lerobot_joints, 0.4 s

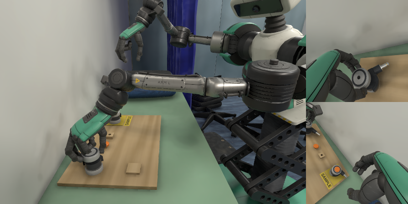R joints 111 44 -66 96 71 -87 39, 622 -148 270, 0 0 -100, 98 18 0, 40, tips 15 19 124, 24 74 126, 6 74 125, -10 40 66, -21 39 60. L joints 104 21 -86 51 59 -63 52, 785 170 79, 1 -4 -100, -97 -26 0, 42, tips 15 -17 124, 24 -75 125, 7 -74 125, -10 -42 56, -22 -42 51. Torso joints 116. Camera 707 638 412, -20 -90 -39, -98 22 -2
{"right_j1.pos": 111.2, "right_j2.pos": 43.8, "right_j3.pos": -66.3, "right_j4.pos": 96.2, "right_j5.pos": 71.1, "right_j6.pos": -87.2, "right_j7.pos": 38.8, "right_grip.pos": 41, "right_thumb_x.pos": 15.2, "right_thumb_y.pos": 19.4, "right_thumb_z.pos": 124.3, "right_index_x.pos": 23.9, "right_index_y.pos": 74.1, "right_index_z.pos": 125.7, "right_middle_x.pos": 6.3, "right_middle_y.pos": 74.4, "right_middle_z.pos": 125.3, "right_ring_x.pos": -9.9, "right_ring_y.pos": 40.2, "right_ring_z.pos": 66.1, "right_little_x.pos": -21.5, "right_little_y.pos": 38.7, "right_little_z.pos": 59.6, "left_j1.pos": 103.7, "left_j2.pos": 21.4, "left_j3.pos": -85.8, "left_j4.pos": 51.1, "left_j5.pos": 58.7, "left_j6.pos": -63.0, "left_j7.pos": 51.9, "left_grip.pos": 44, "left_thumb_x.pos": 15.2, "left_thumb_y.pos": -17.0, "left_thumb_z.pos": 124.3, "left_index_x.pos": 23.7, "left_index_y.pos": -74.5, "left_index_z.pos": 125.2, "left_middle_x.pos": 6.7, "left_middle_y.pos": -73.7, "left_middle_z.pos": 124.8, "left_ring_x.pos": -10.3, "left_ring_y.pos": -41.9, "left_ring_z.pos": 56.2, "left_little_x.pos": -21.8, "left_little_y.pos": -41.6, "left_little_z.pos": 51.3, "t1.pos": 116.0}

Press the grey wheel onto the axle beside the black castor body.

{"right_j1.pos": 111.3, "right_j2.pos": 43.8, "right_j3.pos": -66.3, "right_j4.pos": 96.3, "right_j5.pos": 71.1, "right_j6.pos": -87.3, "right_j7.pos": 38.8, "right_grip.pos": 42, "right_thumb_x.pos": 14.8, "right_thumb_y.pos": 19.3, "right_thumb_z.pos": 124.2, "right_index_x.pos": 24.4, "right_index_y.pos": 74.4, "right_index_z.pos": 125.4, "right_middle_x.pos": 6.3, "right_middle_y.pos": 74.9, "right_middle_z.pos": 125.2, "right_ring_x.pos": -10.0, "right_ring_y.pos": 40.4, "right_ring_z.pos": 65.5, "right_little_x.pos": -21.1, "right_little_y.pos": 39.2, "right_little_z.pos": 59.2, "left_j1.pos": 103.5, "left_j2.pos": 21.4, "left_j3.pos": -87.8, "left_j4.pos": 51.5, "left_j5.pos": 59.6, "left_j6.pos": -61.7, "left_j7.pos": 53.4, "left_grip.pos": 29, "left_thumb_x.pos": 17.5, "left_thumb_y.pos": -45.6, "left_thumb_z.pos": 117.0, "left_index_x.pos": 22.5, "left_index_y.pos": -58.6, "left_index_z.pos": 121.4, "left_middle_x.pos": 5.9, "left_middle_y.pos": -59.8, "left_middle_z.pos": 120.0, "left_ring_x.pos": -10.5, "left_ring_y.pos": -42.1, "left_ring_z.pos": 56.0, "left_little_x.pos": -21.4, "left_little_y.pos": -41.6, "left_little_z.pos": 51.2, "t1.pos": 115.9}
